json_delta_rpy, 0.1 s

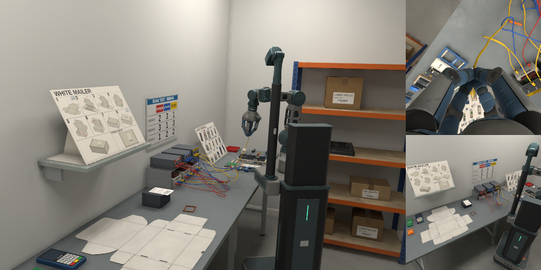R 296 204 315, 19 5 -98, 48 87 14, 0, tips 0 -7 160, 9 0 160, 0 8 160, -9 0 160. Base. Camera -1812 789 731, 97 -13 -20, -13 -99 3

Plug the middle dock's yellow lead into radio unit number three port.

{"arm": {"position": {"x": 4.0, "y": 8.3, "z": 0.9}, "rotation": {"roll": 0.1, "pitch": -0.8, "yaw": 3.5}}}
